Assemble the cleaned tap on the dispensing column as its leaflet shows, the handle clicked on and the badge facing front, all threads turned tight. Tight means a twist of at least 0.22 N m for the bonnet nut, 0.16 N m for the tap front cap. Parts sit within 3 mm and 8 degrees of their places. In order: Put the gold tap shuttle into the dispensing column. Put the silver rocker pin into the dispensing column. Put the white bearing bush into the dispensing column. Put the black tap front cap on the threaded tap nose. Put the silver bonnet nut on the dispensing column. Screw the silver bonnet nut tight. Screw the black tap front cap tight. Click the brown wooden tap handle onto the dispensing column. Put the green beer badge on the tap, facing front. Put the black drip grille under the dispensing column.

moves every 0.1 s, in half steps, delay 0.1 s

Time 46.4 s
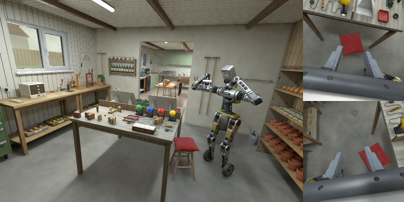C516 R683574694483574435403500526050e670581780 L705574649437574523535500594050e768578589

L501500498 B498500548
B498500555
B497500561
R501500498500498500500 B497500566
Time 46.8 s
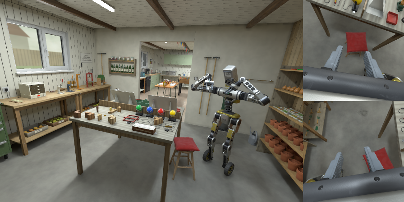C516 R688574680493574433401500511050e662581764 L717574639434574513520500598050e787578589

B497500570
B497499574
B496499578
B496500580
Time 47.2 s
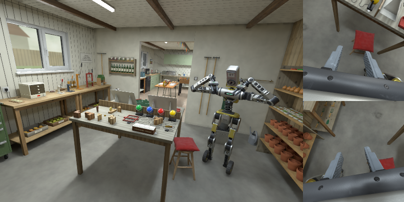C516 R698574662508574434401500488050e655582739 L736574629433574499499500600050e815578595

B496500582
B497500582
L500500500 B497500582
B496500581
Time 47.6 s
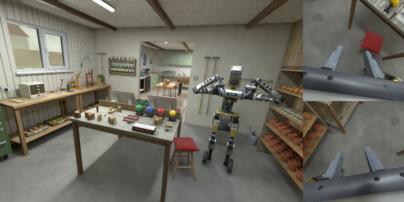C516 R715574645524574438407500464050e654582709 L760574622435574482474500596050e845578609

B496499580
B496499577
B497500574
B497500570
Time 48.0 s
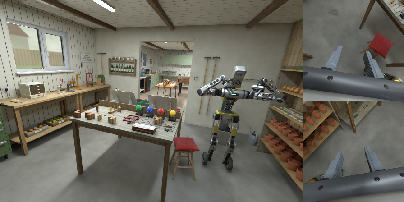C516 R735574633539574445418500442050e661582681 L784574622442574467451500587050e869579629

B497500565
B497500559
B498500553
B498500547
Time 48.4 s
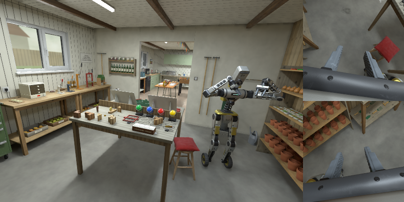C516 R753574628548574454431500428050e671582659 L803574626449574457436500576050e886579650

L498500499 B498500541
R499500502 B498500533
B499500525
R497500501 B499500517
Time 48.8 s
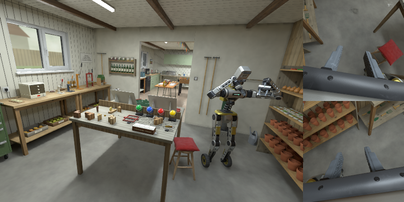C516 R764574626553574460440500420050e680581646 L814574630454574451427500568050e894578665

R498500499500502500500 L498500499 B500500509
L498500499
B503500498
B507500496
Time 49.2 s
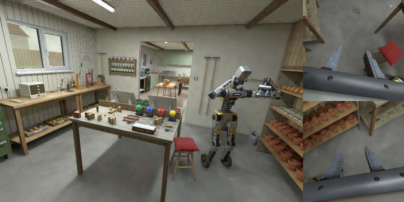C516 R766574625554574460441500419050e682581643 L815574631456574450426500567050e895578668

B510500494
R499500497 B513500492
B517500490
B520499488
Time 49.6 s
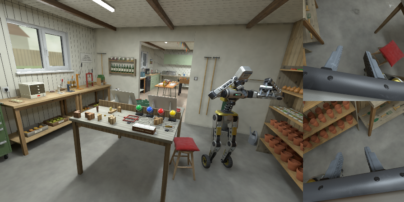C516 R764574621553574459439500421050e681581641 L814574625455574451427500568050e895578662

B523499486
B527500484
B530500482
B533499481
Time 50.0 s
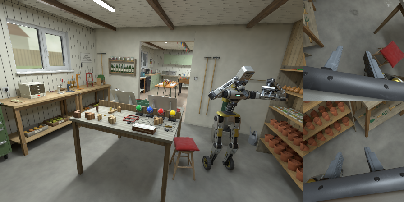C516 R760574611551574457436500423050e678581635 L810574613452574453430500572050e893578648

B536499479
B539499477
B542499475
B544499473
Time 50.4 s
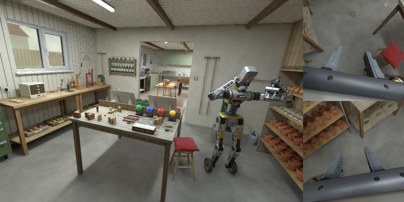C516 R754574596548574454431500428050e674581626 L804574595449574456435500576050e889578625

L498500499 B547499471
B550499470
B553499469
B555498467
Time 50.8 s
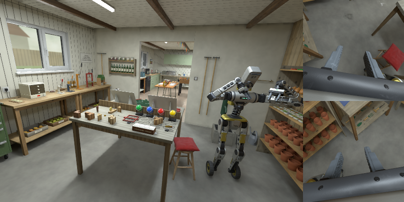C516 R744574578544574449425500434050e668581615 L794574572446574461442500581050e882578595

B557498466
B559498465
B561498463
B563498462
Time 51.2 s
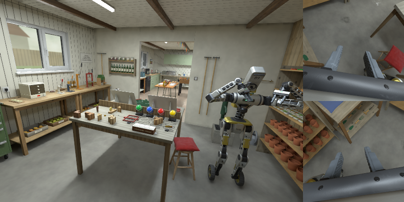C516 R731574557538574445418500443050e659581603 L780574546442574467451500587050e869578560

B565498461
B567497460
B569497459
B570497458
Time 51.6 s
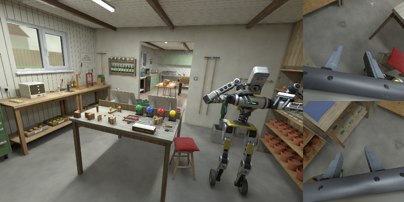C516 R713574536531574441412500453050e647581590 L760574518438574474462500592050e851578523

B571497457
R499500502 B572497457
B573497456
B574497456
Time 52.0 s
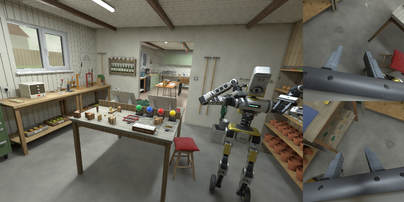C516 R690574515523574437406500465050e632581577 L735574491435574483474500597050e826578484

B575497455
B575497455
B576497455
B576497455
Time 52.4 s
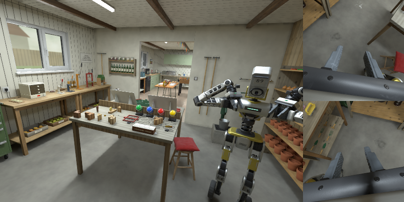C516 R664574496515574435402500478050e615581566 L705574467434574492488500599050e794578447

B576497454
B576497454
L499500502 B575497455
B575497455
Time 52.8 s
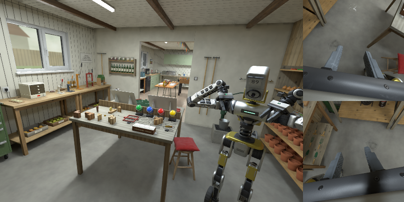C516 R635574481505574433400500492050e596581557 L671574446433574501502500600050e757578414

B575497455
B574497456
B573497456
B572497457
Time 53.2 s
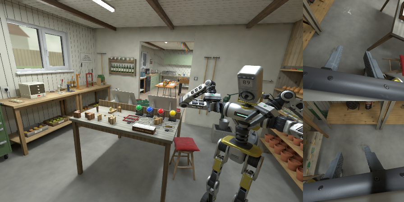C516 R604574470496574433400500506050e576581551 L636574431434574510516500599050e716578387

B571497457
B570497458
B568498459
B566498460
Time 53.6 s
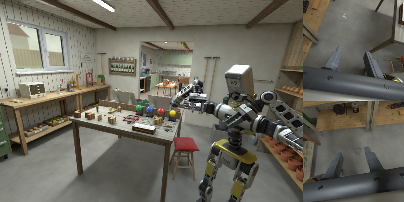C516 R575574464487574434402500519050e557581548 L600574421436574519528500596050e674578367

B565498461
B563498463
B561498464
B559498464
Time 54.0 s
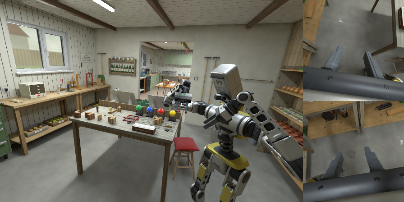C516 R547574462480574436405500530050e539581547 L568574416439574526539500592050e634578354

B557498465
B555498467
R500500500 B552499469
B550499471
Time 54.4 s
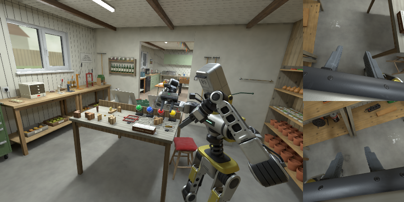C516 R523574463473574439408500540050e524581548 L539574415442574532549500587050e597578346

B547499472
B544499474
B541499475
B539499477
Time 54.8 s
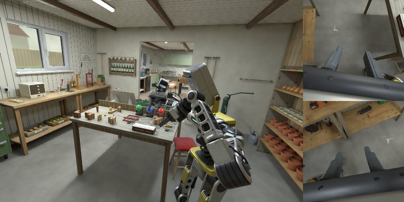C516 R503574465468574441412500547050e511581550 L515574417444574537556500583050e567578343

B536499479
B532499481
B529500482
R503500499 L503498499 B526500484
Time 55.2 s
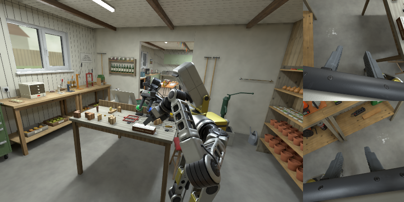C516 R489574468465574443415500553050e501581553 L497574419447574541561500579050e543578342

R501500498 B523500486
B520500488
L502500501 B516500490
B513500493
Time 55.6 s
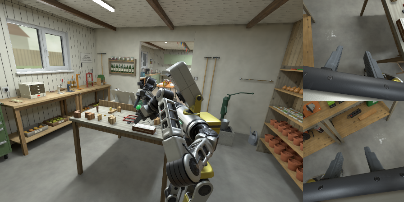C516 R479574471462574445417500556050e495581555 L486574421449574543564500577050e528578342

B510500495
B506500496
hold
hold
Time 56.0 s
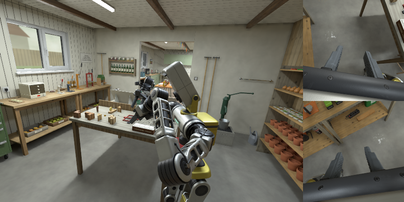C516 R476574472461574445418500558050e492581555 L482574422449574544565500576050e522578342

hold
hold
hold
hold
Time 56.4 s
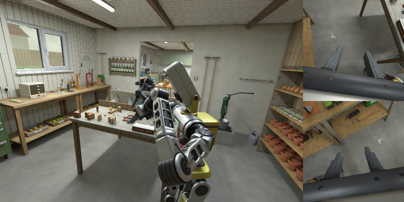C516 R476574472461574445418500558050e493581555 L482574422449574544565500576050e522578342

hold
B501500499
B507500494
B517500486
B527499477
B536499470
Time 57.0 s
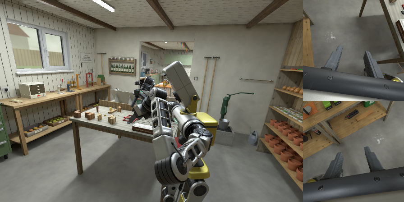C516 R474574473460574446419500559050e491581557 L479574423450574545567501574050e516578343

B544499463
R499500502 B551498457
B557497452
B562497448
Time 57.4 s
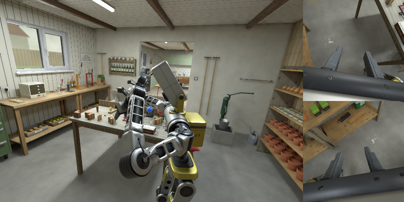C516 R458574482455574451426500568050e484581564 L457574432455574550575500567050e485578349

L498500504 B566497445
B568497443
B568496442
B566496443
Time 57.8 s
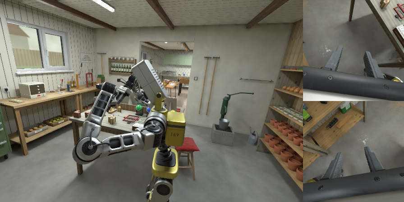C516 R434574500447574459439500579050e474581576 L425574451464574556585500553050e440578364

B563497446
B560497449
B555497453
B549498459
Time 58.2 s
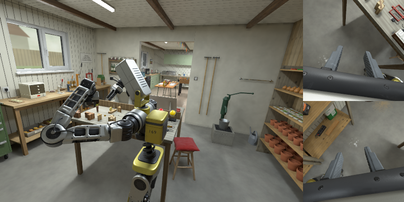C516 R415574521441574468453500588050e467581589 L398574474474574562592500538050e398578386

B541499466
B532499472
B523500480
R503500499 B514500488
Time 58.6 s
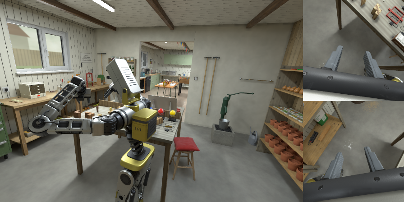C516 R404574537438574475462500593050e463581599 L382574492481574564596500528050e372578404

L502500496
B501500496
B500500491
B502500484
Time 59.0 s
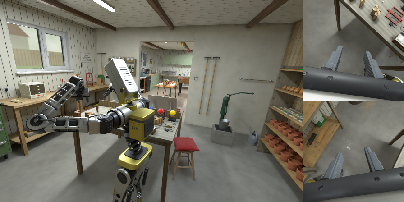C516 R403574540437574476465500594050e463581601 L379574496483574565597500526050e367578408

B503500479
B504500473
B505500467
B505500462
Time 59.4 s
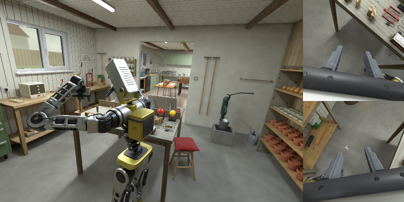C516 R406574545436574480471500596050e470581602 L380574502487574566598500520050e362578415

B506500457
B506500452
B507500447
R502500501 L501500503 B507499442
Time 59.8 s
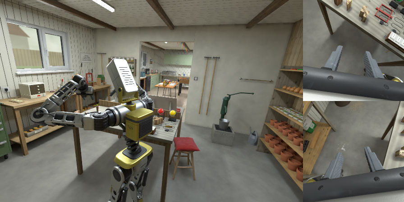C516 R413574555434574489483500599050e484581602 L382574515495574567600500507050e353578432

B508499438
B509499435
B509500431
B509500427
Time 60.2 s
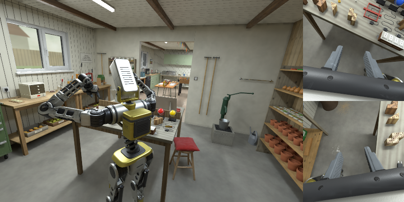C516 R427574567433574501502500600050e505581600 L389574534508574566599500488050e345578457

B509499424
B510499422
B510499420
B511499419
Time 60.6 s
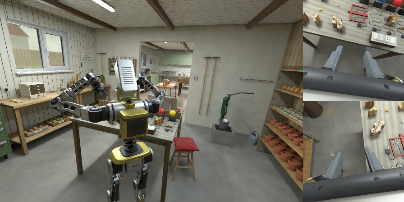C516 R445574577435574517525500597050e529581592 L401574554523574563594500466050e340578490

B511499417
B511500416
B510500415
B510499415
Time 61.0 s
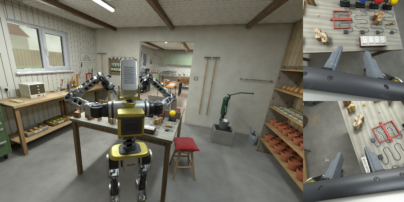C516 R468574584441574532548500588050e553581577 L419574573538574555582500443050e344578525

B511499416
R502500501 B511499416
L500500500 B511499417
B510499419
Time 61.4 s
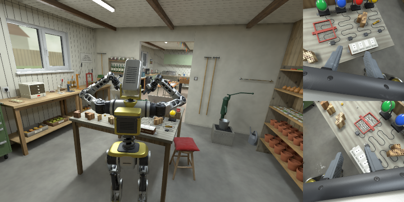C516 R492574585452574546569500572050e573581556 L442574587551574544565500424050e358578560

B510499421
B510499423
B510500426
B509500429
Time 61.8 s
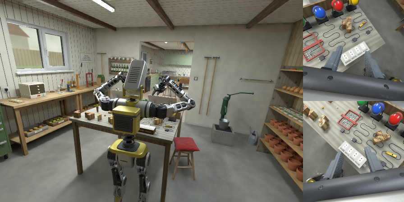C516 R515574580464574557585500553050e586581532 L466574593560574530545500411050e378578588

B508499432
B508499436
B508500440
B507500444
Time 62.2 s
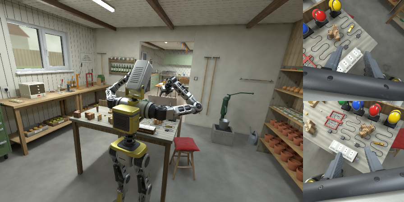C516 R532574571477574563594500534050e592581510 L488574594565574517525500403050e400578608

L497500501 B506500449
B506500454
B506500459
R499500502 B505500464
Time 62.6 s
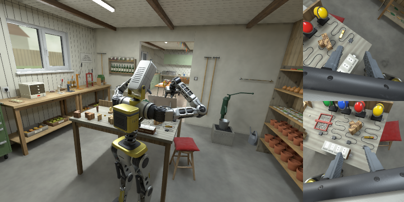C516 R544574562487574566598500519050e593581492 L504574592567574507509500400050e419578619

B504500470
B503499476
B502499481
R499500502 B501500487
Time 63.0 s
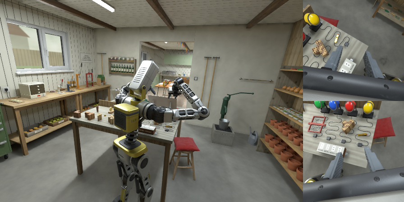C516 R550574556494574567600500510050e593581482 L513574590567574500500500400050e432578625

L497500501 B501501493
hold
hold
hold
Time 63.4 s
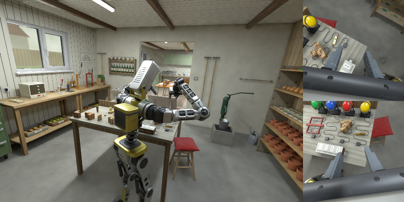C516 R552574555495574567600500507050e592581479 L515574589567574498497500400050e435578626

hold
hold
L511524514500500504482
L523550526500502509500
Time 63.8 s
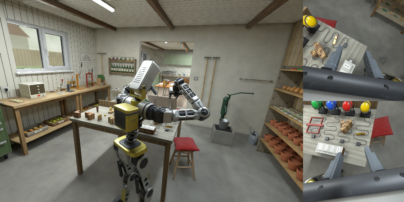C516 R552574555495574567600500507050e592581479 L516575590567574499497500400050e435578626

L532568535501502512500
L537578542500502513500
L538582545501502516500
L538582545501502516500
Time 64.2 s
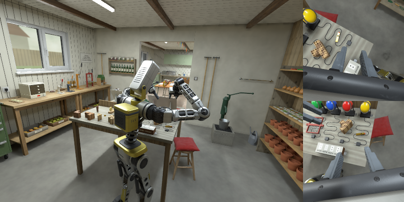C516 R552574555495574567600500507050e592581479 L523590598559581497496500400032e437585626

L538582545502502514500
L537584544502502514500
L537582544500500513500
L538582545500500513500
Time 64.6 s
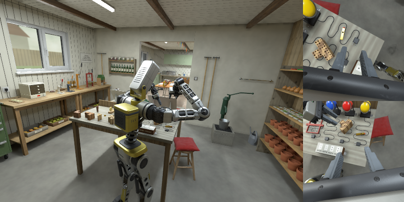C516 R552574555495574567600500507050e592581479 L531609608549587497494500400032e441592626

L539582543502502514500
L536584541502502514500
L534586536501502512500
L530590530502500510500
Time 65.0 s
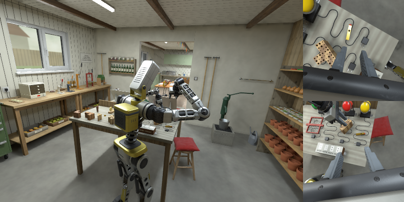C516 R552574555495574567600500507050e592581479 L539627617539592497492500400032e448598625

L525592523501500507500
L522590515500500504500
L514576507
L509556504
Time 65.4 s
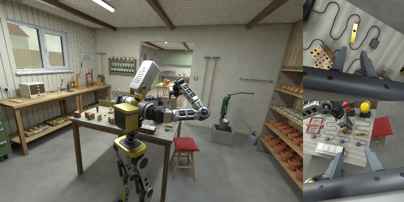C516 R552574555495574567600500507050e592581479 L545647621534594497492499400032e454605622

L504530502
hold
hold
hold
L505526498
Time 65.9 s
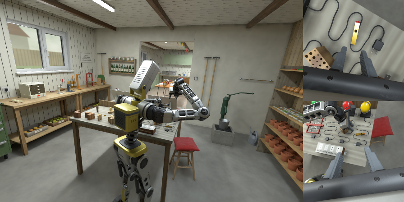C516 R552574555495574567600500507050e592581479 L545653622534594497492500400032e455608621

L511552496
L511568496
L511566496
L509554495
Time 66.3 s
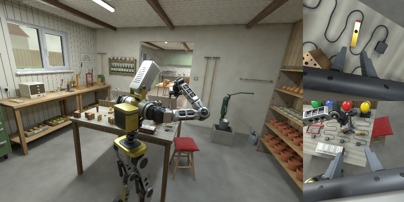C516 R552574555495574567600500507050e592581479 L547662621534594497492500400032e456612619

L507540499
L507532499
L507532499
L506530501
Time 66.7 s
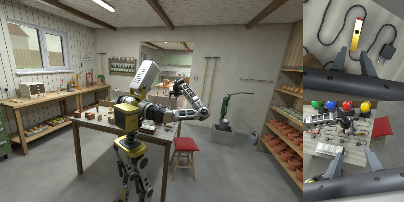C516 R552574555495574567600500507050e592581479 L549672621534594497492500400032e458616617

L506526501
L502516501
L500506500
hold
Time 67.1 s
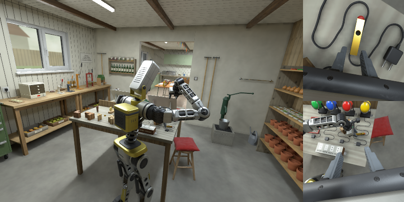C516 R552574555495574567600500507050e592581479 L550678621534594497492500400032e460618616

hold
L500500500500500500468
hold
hold
